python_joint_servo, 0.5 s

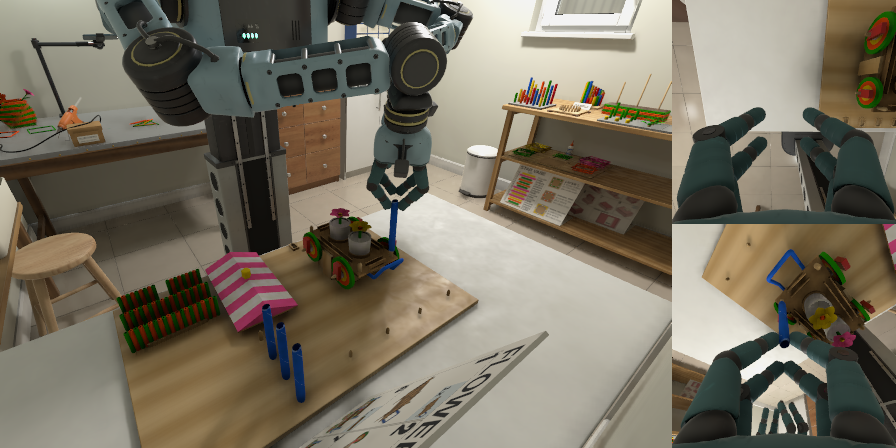R joints 63 8 -67 71 -107 95 13, 472 29 180, -19 18 -97, -72 -70 2, 8, tips 18 -11 131, 19 13 131, -19 6 130, -19 -7 130. L joints 62 70 -88 142 -125 80 -15, 325 200 161, 17 -1 -99, -1 -100 1, 38, tips 19 27 131, 19 -27 131, -19 -27 131, -19 27 131. Torso joints 796. Base. Camera 829 -360 429, -69 51 -51, 59 80 0
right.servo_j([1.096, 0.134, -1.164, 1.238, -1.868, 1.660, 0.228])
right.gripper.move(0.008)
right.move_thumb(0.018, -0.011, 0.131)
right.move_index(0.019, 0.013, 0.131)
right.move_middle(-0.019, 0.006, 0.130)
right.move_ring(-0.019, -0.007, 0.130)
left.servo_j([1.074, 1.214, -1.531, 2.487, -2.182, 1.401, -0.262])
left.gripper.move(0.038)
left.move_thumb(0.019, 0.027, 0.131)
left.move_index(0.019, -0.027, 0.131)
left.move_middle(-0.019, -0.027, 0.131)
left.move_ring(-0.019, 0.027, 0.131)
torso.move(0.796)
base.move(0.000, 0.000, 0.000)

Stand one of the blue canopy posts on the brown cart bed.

right.servo_j([1.079, 0.131, -1.178, 1.220, -1.880, 1.634, 0.212])
right.gripper.move(0.000)
right.move_thumb(0.018, -0.007, 0.129)
right.move_index(0.019, 0.005, 0.128)
right.move_middle(-0.019, 0.003, 0.128)
right.move_ring(-0.019, -0.003, 0.128)
left.move_thumb(0.019, 0.026, 0.131)
left.move_middle(-0.019, -0.026, 0.131)
